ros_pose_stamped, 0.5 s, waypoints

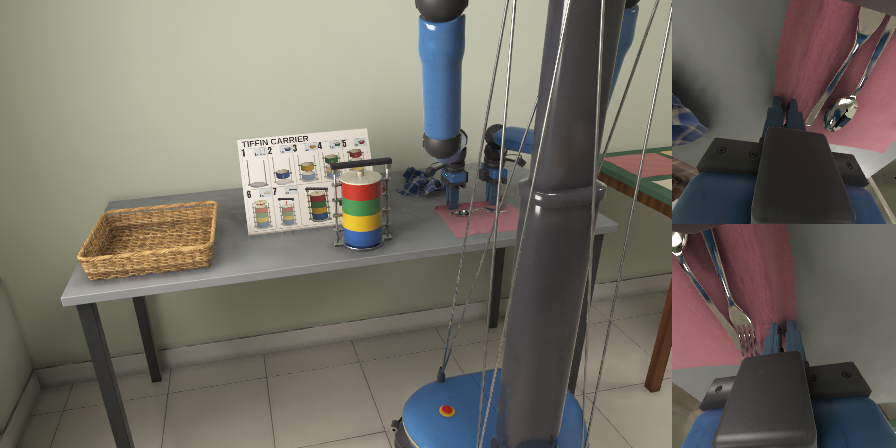R 428 -132 13, 0 0 -100, 100 -1 0, 10. L 434 8 13, 0 0 -100, -100 0 0, 10. Base. Camera -1108 702 715, 89 -17 -42, -21 -98 -4
right_pose: {position: {x: 0.4278, y: -0.1316, z: 0.0133}, orientation: {x: 0.712, y: 0.702, z: 0.000, w: 0.003}}
right_gripper: {position: 0.0103}
left_pose: {position: {x: 0.4338, y: 0.0082, z: 0.0133}, orientation: {x: 0.706, y: -0.708, z: 0.001, w: 0.001}}
left_gripper: {position: 0.0096}
base: {forward: 0.0000, left: 0.0000, turn_left: 0.000}

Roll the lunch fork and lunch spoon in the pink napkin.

right_pose: {position: {x: 0.4255, y: -0.1313, z: 0.0120}, orientation: {x: 0.712, y: 0.702, z: 0.001, w: -0.003}}
right_gripper: {position: 0.0053}
left_pose: {position: {x: 0.4316, y: 0.0084, z: 0.0120}, orientation: {x: 0.705, y: -0.709, z: 0.000, w: -0.001}}
left_gripper: {position: 0.0045}
base: {forward: -0.0004, left: 0.0001, turn_left: 0.000}
